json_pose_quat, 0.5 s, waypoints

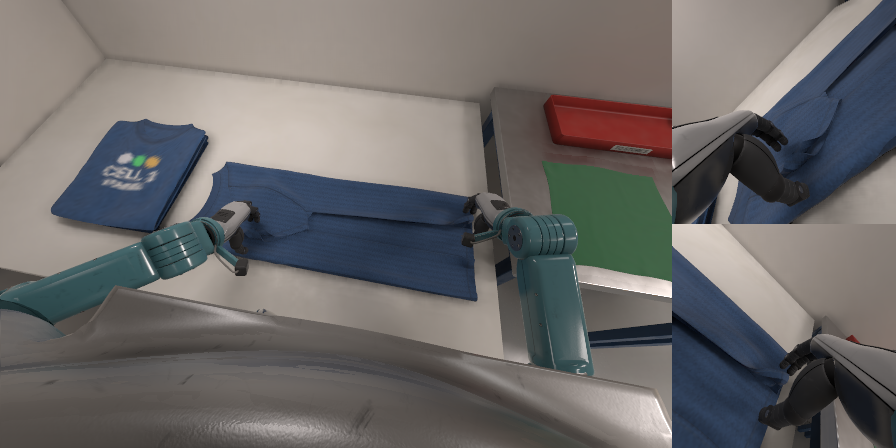R 460 -249 34, 7 0 -100, 100 0 7, 63, tips 15 8 125, 21 86 126, 4 86 126. L 343 254 38, 7 0 -100, -100 -1 -7, 63, tips 15 -8 124, 21 -86 125, 4 -86 125. Base. Camera 123 11 586, 45 8 -89, 18 -98 0
{"right": {"position": [0.460, -0.249, 0.034], "rotation": [0.026, 0.707, 0.706, 0.023], "gripper": 0.063, "thumb": [0.015, 0.008, 0.125], "index": [0.021, 0.086, 0.126], "middle": [0.004, 0.086, 0.126]}, "left": {"position": [0.343, 0.254, 0.038], "rotation": [0.026, -0.708, 0.705, -0.027], "gripper": 0.063, "thumb": [0.015, -0.008, 0.124], "index": [0.021, -0.086, 0.125], "middle": [0.004, -0.086, 0.125]}, "base": [0.000, 0.000, 0.000]}

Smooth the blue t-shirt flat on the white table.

{"right": {"position": [0.396, -0.249, 0.031], "rotation": [-0.048, 0.706, 0.705, -0.052], "middle": [0.004, 0.086, 0.125]}, "left": {"position": [0.277, 0.251, 0.041], "rotation": [-0.023, -0.708, 0.705, 0.026]}}
